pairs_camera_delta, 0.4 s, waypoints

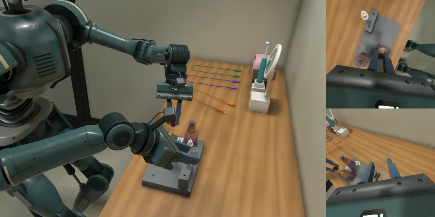R 64 111 682, 76 32 57, 39 49 -78, 37. L 32 40 901, -5 98 21, -99 -8 11, 15. Base. Camera 662, 2 -85 -53

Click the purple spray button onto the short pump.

R: position x=+0 y=+0 z=+0 | L: position x=-9 y=+1 z=+9 rotation rx=+0.2 ry=-0.2 rz=+0.5 grip=-5 | base forward=+0 left=+0 turn_left=+0.0
